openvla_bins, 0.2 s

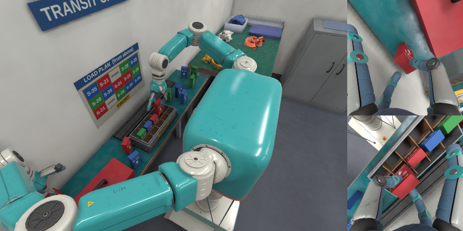R -80 -70 886, -7 79 61, -88 -34 34, 19, tips 0 -16 123, 86 0 116, 0 16 123, -87 0 116. L -462 282 624, 1 68 73, 97 17 -18, 27, tips 0 20 123, 94 0 111, 0 -20 123, -93 0 112. Base. Camera 744, -2 -69 -73

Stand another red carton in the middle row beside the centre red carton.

128 129 129 127 127 128 9 128 128 128 128 128 128 128 128 128 128 128 128 128 128 128 128 128 128 54 128 128 128 128 128 128 128 128 128 128 128 128 128 128 128
